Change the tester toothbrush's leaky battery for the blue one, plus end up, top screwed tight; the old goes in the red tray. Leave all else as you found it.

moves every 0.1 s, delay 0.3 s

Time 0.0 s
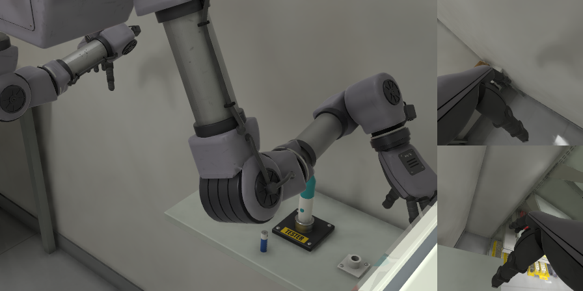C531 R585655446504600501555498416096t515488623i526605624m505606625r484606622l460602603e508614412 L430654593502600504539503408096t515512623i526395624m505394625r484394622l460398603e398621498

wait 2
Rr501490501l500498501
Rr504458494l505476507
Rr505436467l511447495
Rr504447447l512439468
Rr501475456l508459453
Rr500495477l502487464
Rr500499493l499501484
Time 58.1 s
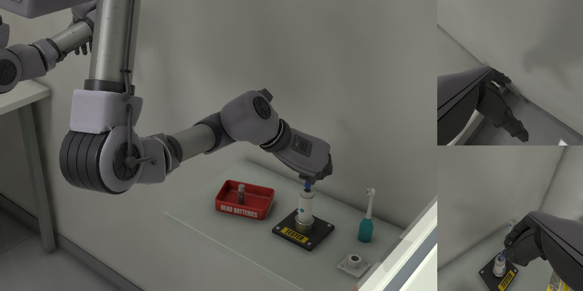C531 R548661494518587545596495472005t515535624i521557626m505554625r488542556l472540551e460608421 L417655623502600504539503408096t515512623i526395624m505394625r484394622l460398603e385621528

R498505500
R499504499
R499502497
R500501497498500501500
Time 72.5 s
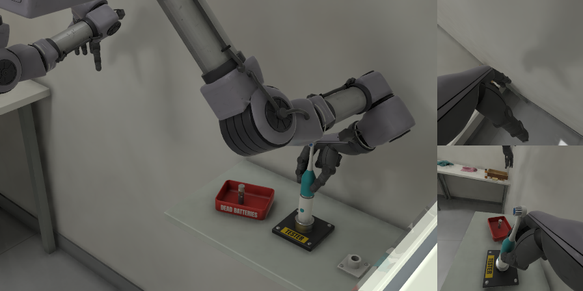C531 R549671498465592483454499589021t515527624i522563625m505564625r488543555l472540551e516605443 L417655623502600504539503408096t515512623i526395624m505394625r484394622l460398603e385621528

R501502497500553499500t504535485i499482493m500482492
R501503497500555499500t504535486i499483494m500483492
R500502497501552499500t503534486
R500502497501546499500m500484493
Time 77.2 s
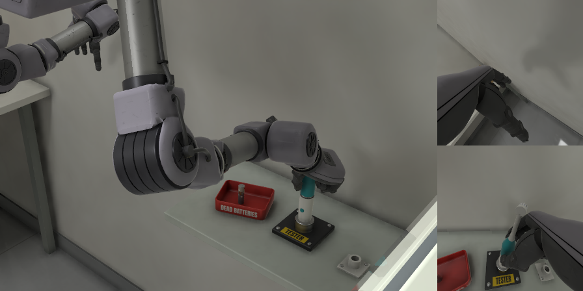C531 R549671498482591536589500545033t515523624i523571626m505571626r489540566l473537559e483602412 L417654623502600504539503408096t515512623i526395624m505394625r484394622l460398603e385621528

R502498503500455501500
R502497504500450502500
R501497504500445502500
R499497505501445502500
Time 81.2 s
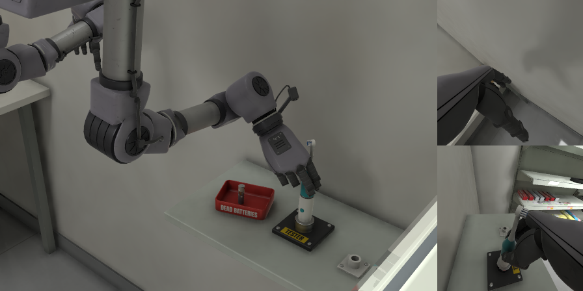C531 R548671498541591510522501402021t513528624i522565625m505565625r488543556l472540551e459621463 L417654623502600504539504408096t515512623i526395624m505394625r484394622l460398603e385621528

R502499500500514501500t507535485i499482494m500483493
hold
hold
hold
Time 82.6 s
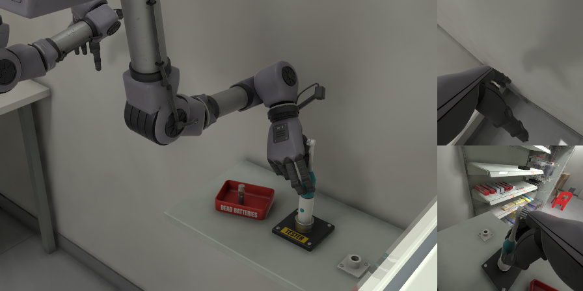C531 R549671498541590489474500403026t513526624i522566626m505568626r488543556l472540551e474621478 L417654623502600504539503408096t515512623i526395624m505394625r484394622l460398603e385621528

R500501495500441500500t500501500m500499500r500499506l500499505
R502500496500439500500t500501500r500500504l500500504
R503499497500438500500r500500503
R503499498501438499500m500499500
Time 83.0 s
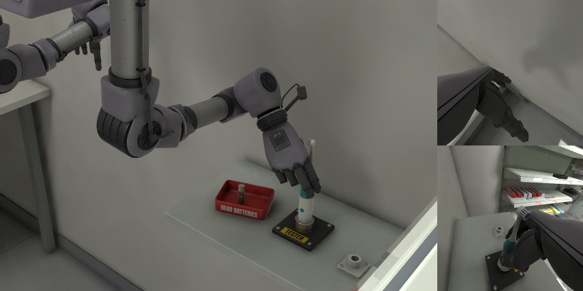C531 R549671498542591506514500401035t515522625i523571626m505573626r488541560l473538554e461621466 L417654623502600504539503408096t515512623i526395624m505394625r484394622l460398603e385621528

R503499498501440500500l500500501
R503499499501440500500
R504498500501448500500
R504499500501456500500
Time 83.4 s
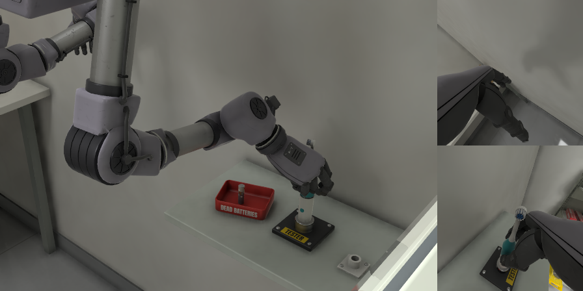C531 R549671498522591535585500447034t515522624i523571626m505571625r489540565l473538559e458615436 L417655623502600504539503408096t515512623i526395624m505394625r484394622l460398603e385621528

R503500500501460501500
R503500500500461501500
R503499501500462501500
R503499502500462501500
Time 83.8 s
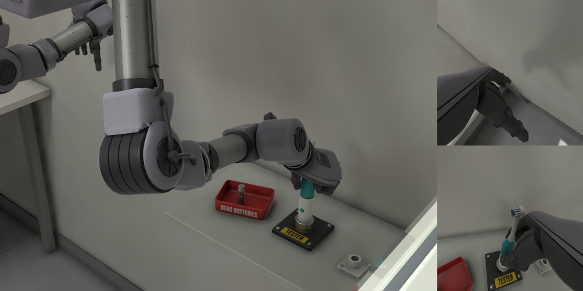C531 R549671498487591540595500531033t515523624i523571626m505571625r489540566l473538559e477604414 L417655623502600504539503408096t515512623i526395624m505394625r484394622l460398603e385621528

R502500502500459501500
R502499503500454501500
R502498504500450501500
R501497505500445501500
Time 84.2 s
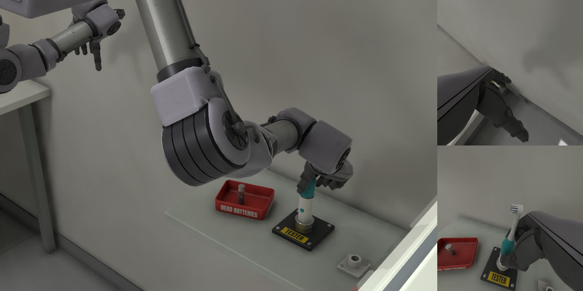C531 R549672497468591527565500576033t515523624i523571626m505571625r489540566l473538559e499595410 L417655623502600504539503408096t515512623i526395624m505394625r484394622l460398603e385621528

R499497504500445502500
R499497504500455502500
R499498503500469501500
R499499500499484501500
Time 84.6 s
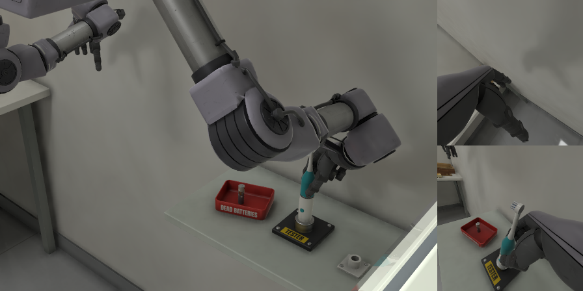C531 R549672497459591500500500600033t515523624i523571626m505571625r489540566l473538559e512599426 L417655622502600504539503408096t515512623i526395624m505394625r484394622l460398603e385621528

R500499500
hold
hold
R500500500500501500500t500503500i500496500m500497500
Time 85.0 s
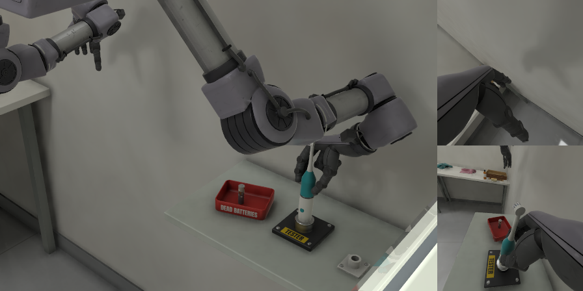C531 R549671498463591482455500589033t515523624i523571626m505571625r489540566l473538559e516606445 L417654623502600504539503408096t515512623i526395624m505394625r484394622l460398603e385621528

Rt500505500i499494500m500495500
R500500500500501500500t500505500i499494500m500495500
R500500500500501500500t500505500i499494500m500494500
R500500499500502500500t500501499i500498499m500499499
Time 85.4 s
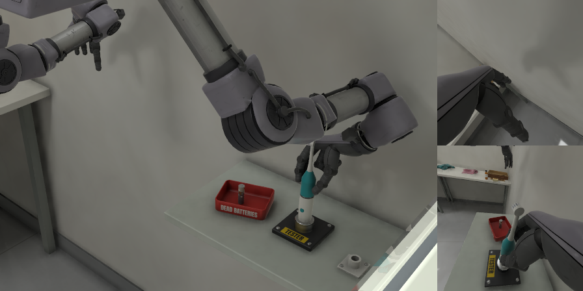C531 R549671498463591481454500589032t515523624i523570626m505570625r489540566l473538559e516606445 L417654623502600504539503408096t515512623i526395624m505394625r484394622l460398603e385621528

R500500499500503500500t502517495i499491497m500492497r500500499l500500499
R500500499500509500500t504532487i499483494m500485493r500500497l500500497
R501500499500518500500t505541480i498478491m500479490
R501500497500533500500r500500497
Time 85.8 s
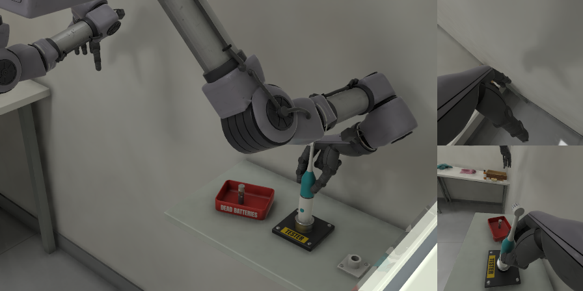C531 R549671498462591481456500590025t515526625i522566626m505566626r489540566l473538559e516605444 L417654623502600504539503408096t515512623i526395624m505394625r484394622l460398603e385621528

R501500497500547500500i498478492r500500497l500500498
R501500496500555500500l500500498
R501501496500554499500t506539481r500500497l500500498
R500500497500549499500i498478491r500501497l500500498
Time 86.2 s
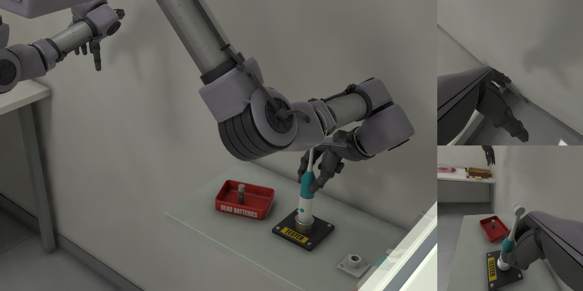C531 R549671498459591492481500598021t514529624i522564625m505565625r489540563l473538557e514602434 L417654623502600504539503408096t515512623i526395624m505394625r484394622l460398603e385621528

R500500498501542499500
R500500498501540499500t506538482m500481491r500501498l500501498
R499500499500538499500t506537483i498480492m500482492r500501498l500501498
R499500499500539499500
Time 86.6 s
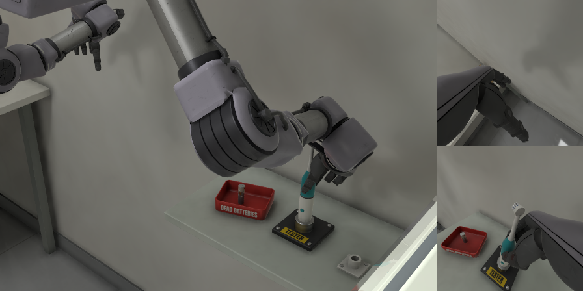C531 R549671497464591521553501585021t514529624i522565626m505565625r489540559l473538554e504593412 L417655623502600504539503408096t515512623i526395624m505394625r484394622l460398603e385621528

R499500499500540500500t506536484r500501499l500501499
R499500500500544500500t505533486i499482493m500484493r500501499l500501499
R499500500500548499500t506536484i498480493m500482492
R498500500500550499500i498481493l500501499
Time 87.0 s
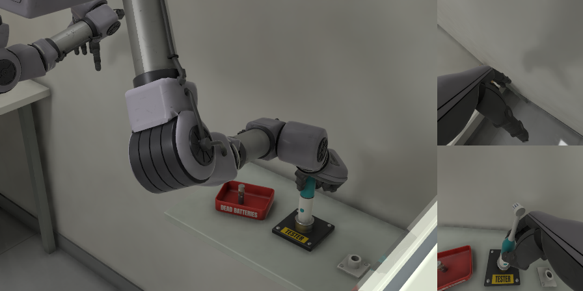C531 R549671497481591538590501544021t514529624i522564625m505565625r488542557l473539552e483601412 L417654623502600504539503408096t515512623i526395624m505394625r484394622l460398603e385621528

R498500501500553499500
R499500502499556499500
R499500502499557500500
R500500503500556500500
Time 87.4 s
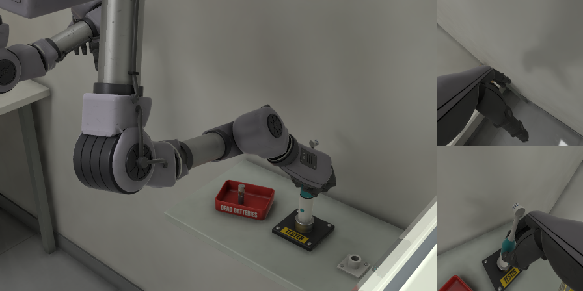C531 R548671498508591542598501479021t514528624i522564625m505565625r488543556l472540551e462612428 L417654623502600504539503408096t515512623i526395624m505394625r484394622l460398603e385621528

R500500503500556500500
R501500503499557500500
R502500503499554500500t506535485m500483493
R502499502499543501500
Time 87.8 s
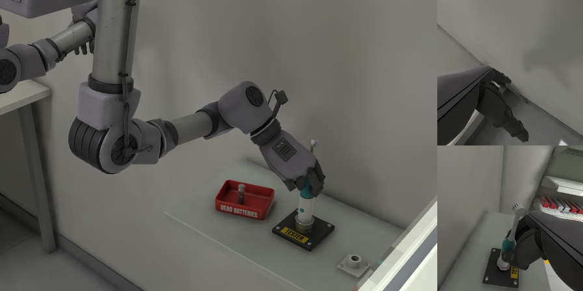C531 R548671498536591523552501415021t514529624i522564625m505565625r488543556l472540551e456620456 L417654623502600504539504408096t515512623i526395624m505394625r484394622l460398603e385621528

R502499501499529501500
R502499500500515501500
hold
hold
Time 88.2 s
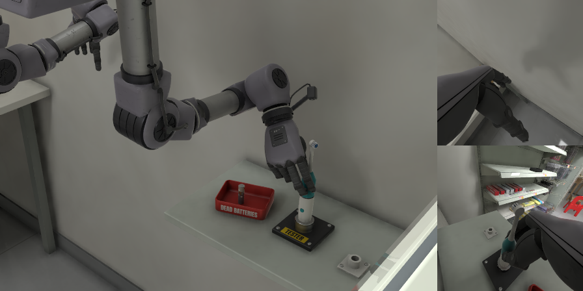C531 R548671498542590492481500402021t514529624i522564625m505566625r488543556l472540551e471621476 L417654623502600504539503408096t515512623i526395624m505394625r484394622l460398603e385621528

Rt505528490i499485495m500486495
R501500499500499500500t502511497i500494498m500495498
Rt500499500i500501500m500501500
R501500500500498500500
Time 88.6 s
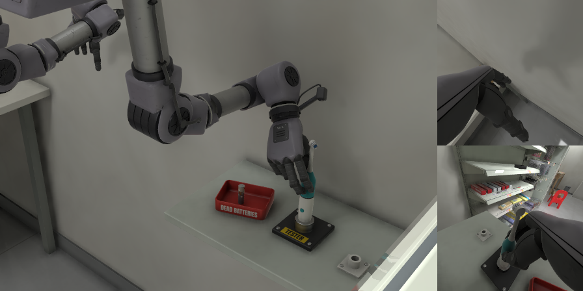C531 R548671498540591487468500405021t514529624i522564625m505566625r488543556l472540551e475621479 L417654623502600504539503408096t515512623i526395624m505394625r484394622l460398603e385621528

R501500500500496500500i500501500m500501500
R501500499500493500500t501500500i500501500
R500500499500487500500t500498500i500502500m500502500
R500500498500478500500t501494500i500505500m500506500r500499502l500499502
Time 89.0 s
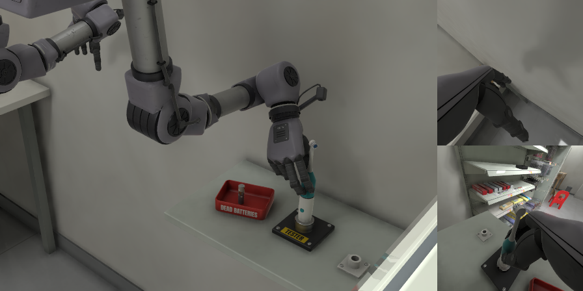C531 R549671498540591488470500404025t514526624i522566626m505568625r488543556l472540551e475621479 L417654623502600504539503408096t515512623i526395624m505394625r484394622l460398603e385621528

R499501497500462500500t501495500r500499505l501498505
R500501496500448500500t501498500m500503500r500499505l501497506
R500500495500441499500m500499500r500499505l500498505
R502499496500439499500r500499505l500500504
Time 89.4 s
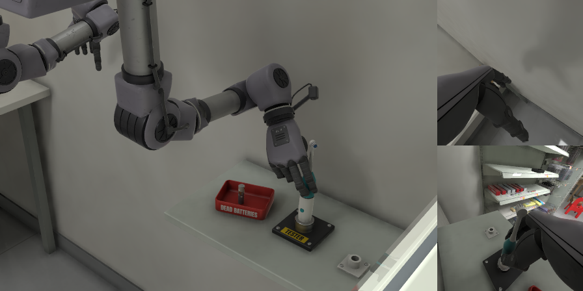C531 R549671498542591496489500401029t514524624i522568626m505570626r488542556l472540551e470621475 L417654623502600504539503408096t515512623i526395624m505394625r484394622l460398603e385621528

R503499497501439499500m500498500r500499505
R503499498501439500500l500500502
R503499498501439500500
R503499499501441500500
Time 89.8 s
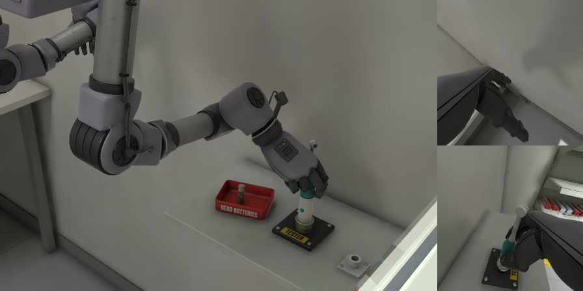C531 R549672498529591529571500430034t515522624i523571626m505572626r489541563l473538558e456619452 L417655623502600504539503408096t515512623i526395624m505394625r484394622l460398603e385621528

R503499500501448500500
R504499500501456500500
R503499501501460500500
R503500500500461501500
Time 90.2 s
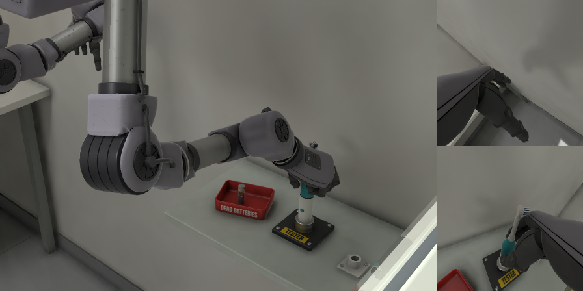C531 R549671498496591541600500509034t515522624i523571626m505571626r489540566l473537559e467609422 L417655622502600504539503408096t515512623i526395624m505394625r484394622l460398603e385621528

R503500501500462501500
R503499502500462501500
R503499502500460501500
R502499502500455501500
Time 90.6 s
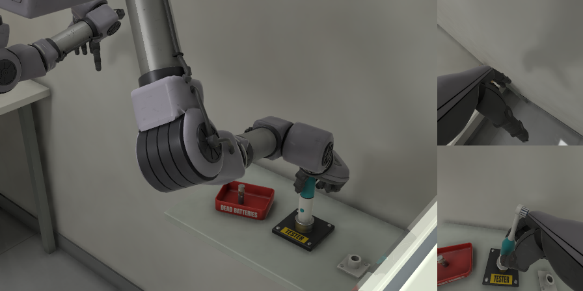C531 R549672497474591533579500562034t515522624i523571626m505571626r489540566l473537559e488599411 L417655623502600504539503408096t515512623i526395624m505394625r484394622l460398603e385621528

R502498504500449501500
R501497505500444501500
R499497505500445502500
R499497504500455502500
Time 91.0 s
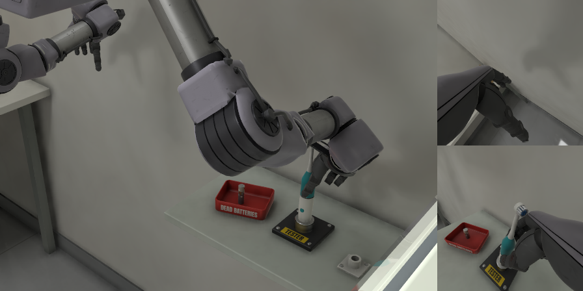C531 R549672497461591512529500596034t515522624i523571626m505571626r489540566l473537559e507595415 L417655622502600504539503408096t515512623i526395624m505394625r484394622l460398603e385621528

R499498502500469502500
R499499500499484501500
hold
hold
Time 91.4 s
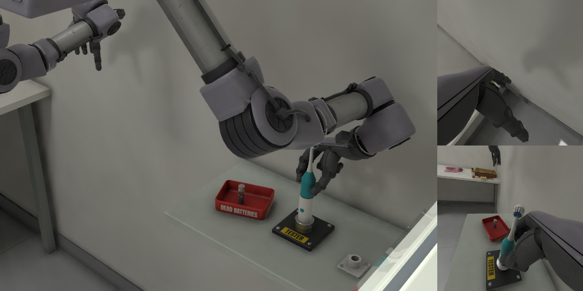C531 R549671498462591485462500593034t515522624i523571626m505571626r489540566l473537559e515604439 L417654623502600505539504408096t515512623i526395624m505394625r484394622l460398603e385621528

hold
Rt500502500i500497500m500497500
R501500501500501500500t500505500i499494500m500495500
Rt500508500m500494500
R500500500500501500500i499494500m500494500
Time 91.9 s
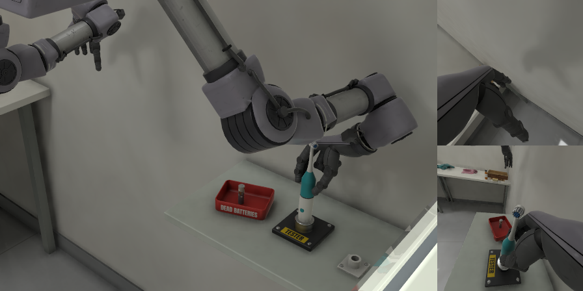C531 R549671498463591480454500589034t515522624i523571626m505571626r489540566l473537559e516606445 L417655623502600504539503408096t515512623i526395624m505394625r484394622l460398603e385621528

R500500499500501500500t500499500i500498499m500499499
R500500499500503500500t502514496i499490497m500492497r500500499l500500499
R500500499500509500500t504530488i499483494m500485493r500500497l500500497
R501500498500518500500t505541480i498478491m500480490
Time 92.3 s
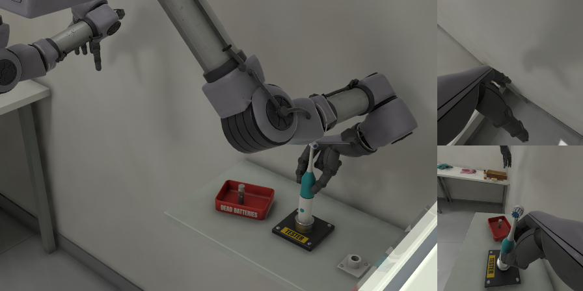C531 R549671498462591481455500589025t515527625i522567626m505566626r489540566l473537559e516606445 L417654623502600504539503408096t515512623i526395624m505394625r484394622l460398603e385621528

R501500497500533500500t505540481i498478492r500500497
R501500496500548500500i498477491m500480490r500500497l500500498
R500500496500555500500l500500498
R500501496500554499500r500500497l500500498
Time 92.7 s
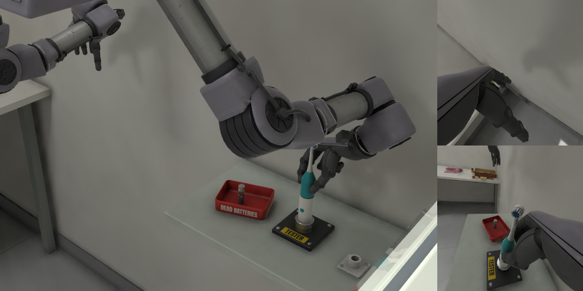C531 R549671498460591486467500594022t514528624i522565625m505565625r489540564l473537557e515604440 L417654623502600504539503408096t515512623i526395624m505394625r484394622l460398603e385621528

R499501497500549499500t507539481r500501497l500500498
R499500498501542499500
R499500499501539500500r500501497l500501498
R499500499500539500500
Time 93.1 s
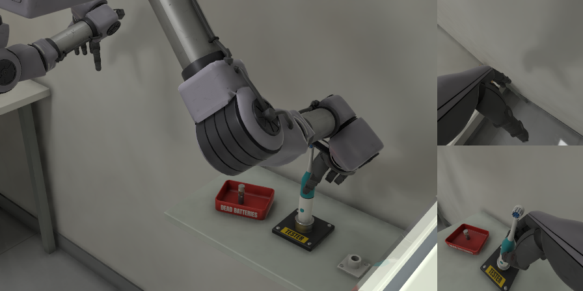C531 R549671497463591519547501588021t514529624i522565625m505565625r489540560l473537555e507594415 L417655623502600504539503408096t515512623i526395624m505394625r484394622l460398603e385621528

R499500500500539499500
R498500500500540499500i498478492m500481491r500501499l500501499
R498500501500543499500t506538482
R498500501500547499500
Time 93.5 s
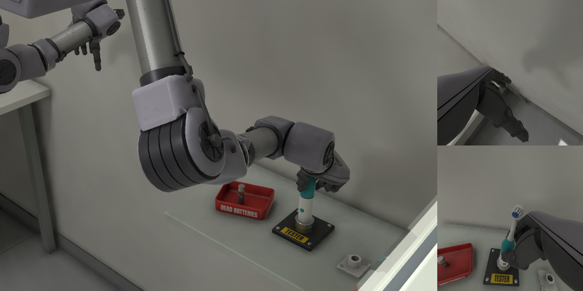C531 R549671497478591536587501549021t515528624i522565625m505565625r488542557l473538553e489599410 L417655623502600504539503408096t515512623i526395624m505394625r484394622l460398603e385621528

R498500502500551499500
R499500502500555500500t506537483i498479492m500482492r500501500l500501499
R499500503500556500500i498480492
R499500504499557500500t506537484i498481493m500483493
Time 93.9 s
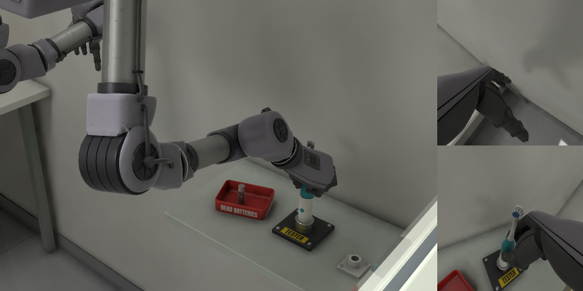C531 R549671497501591542600500497021t514528624i522565625m505565625r488542556l473539552e466609422 L417655622502600504539503408096t515512623i526395624m505394625r484394622l460398603e385621528

R500500504499557500500t506536484
R500500504499557500500
R501500504499557500500
R502500504499554500500
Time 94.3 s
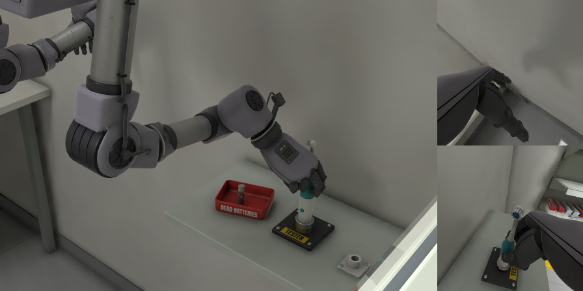C531 R548672497530591530568501427021t514528624i522564625m505564625r488543556l472540551e455618449 L417654623501600504539503408096t515512623i526395624m505394625r484394622l460398603e385621528

R502499504499544500500t507535485i499482494m500484493
R503499502499529500500
R503499501499515501500
Rt506534486m500484493
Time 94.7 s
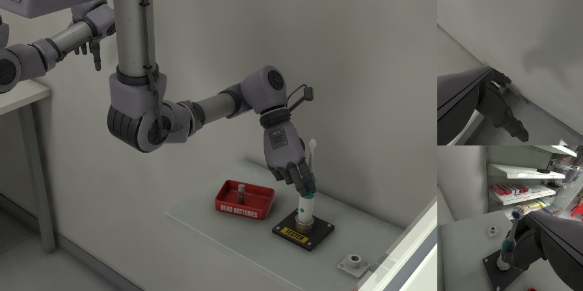C531 R548672498542591495487501401021t514528624i522564625m505564625r488543556l472540551e467621473 L417654623502600504539503408096t515512623i526395624m505394625r484394622l460398603e385621528

R503499500500501500500
Rt506533487i499482494m500485493
hold
R501500500
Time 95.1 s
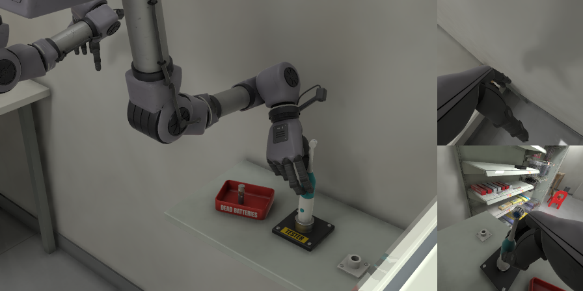C531 R548672498540591486468500405021t514528624i522565626m505564625r488543556l472540551e475621479 L417654623502600504539503408096t515512623i526395624m505394625r484394622l460398603e385621528

hold
hold
hold
R501500500
hold
